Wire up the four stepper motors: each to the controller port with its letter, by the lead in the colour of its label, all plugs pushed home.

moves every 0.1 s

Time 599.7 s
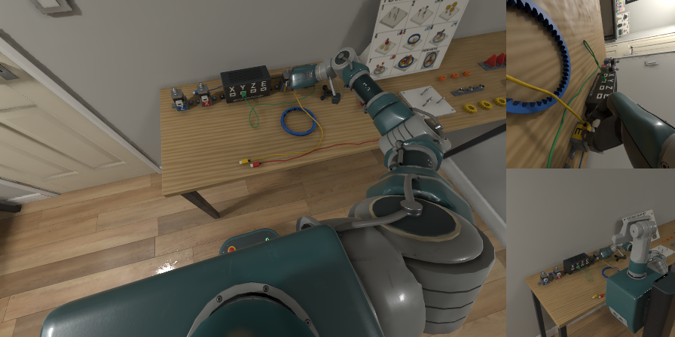C565 R538626406482575564403498476005t515532624i516559626m507545563r490543556l478542550e590584305

R497499503
R498499504t501509497i502490496
Rt500511497i502488496
Rt499513496i502486495
Rt499514495i502484494
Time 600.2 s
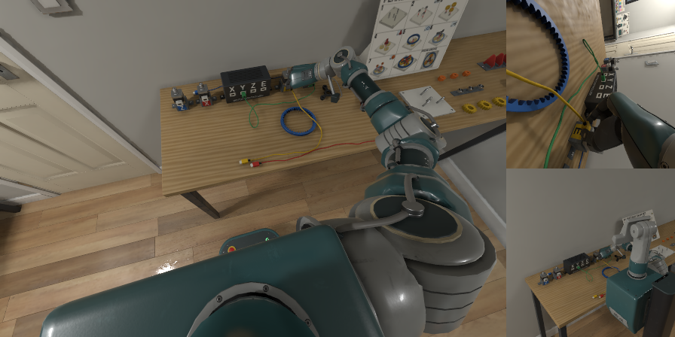C565 R538626407482575563403498475004t517533624i516559626m507545563r490543556l478542550e589584307

Rt499516495i503482493
Rt500518494i504480492
R500499502t500521492i504477490
R500500504t500522491i503476489
R499500505
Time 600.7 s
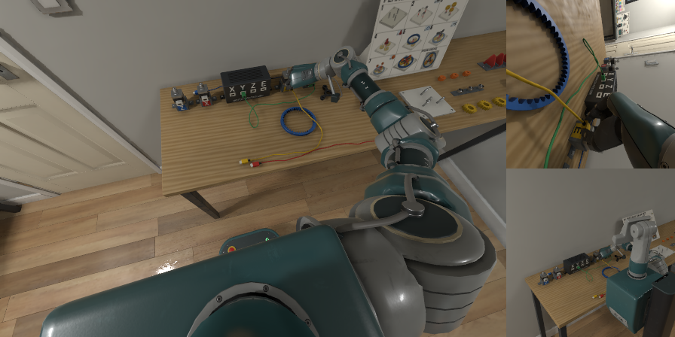C565 R538626408482575563403498475003t517534624i519559626m507545563r490543556l478542550e589584307

R498499506
R498499508
R498500510501500500500
R498500510
R498500508
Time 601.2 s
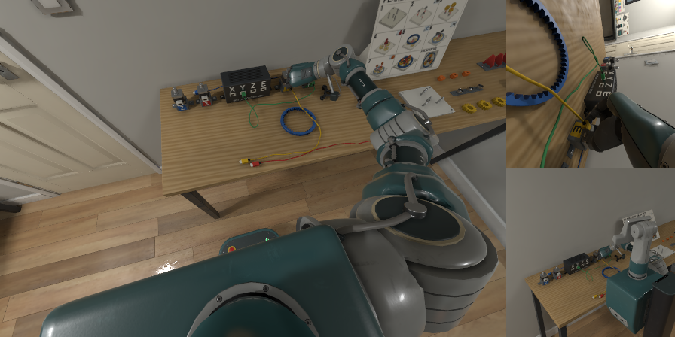C565 R537626410482576563403498475003t517534623i519559626m507545563r490543556l478542550e586584309

R498500508
R498500509t500522492
R498500506
R500500501
R500500498
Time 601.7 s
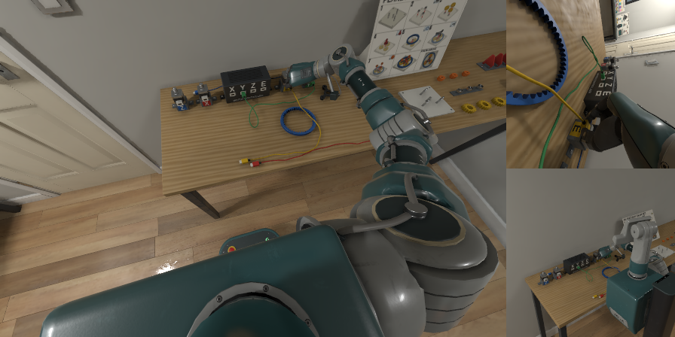C565 R537626410482575563403498475003t518534623i519559626m507545563r490543556l478542550e586584309

hold
hold
hold
R499500499t500512496i500487495
R500500498t500501500i500499500
R500499498t500499500i500501500
